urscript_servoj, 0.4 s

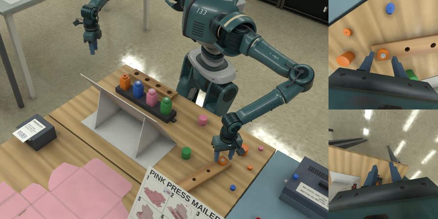R joints 92 53 -102 91 -88 79 77, 497 -299 1011, 0 2 -100, -64 -77 -1, 33. L joints 95 105 -124 112 -103 64 -96, 250 506 910, -1 0 -100, 96 -28 -1, 50. Torso joints 496. Base. Camera 934 1147 2050, -37 -61 -70, -88 48 4
servoj([1.5993, 0.9291, -1.7751, 1.5844, -1.5411, 1.3815, 1.3416]) # right
rq_move(179) # right
servoj([1.6616, 1.8391, -2.1644, 1.9535, -1.8028, 1.1222, -1.6832]) # left
rq_move(139) # left
set_torso([0.496])
set_base([0.000, 0.000, 0.0000])

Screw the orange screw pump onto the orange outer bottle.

servoj([1.6096, 1.7953, -2.1890, 1.9212, -1.8053, 1.0405, -1.6662]) # left
set_base([0.000, 0.000, 0.0002])
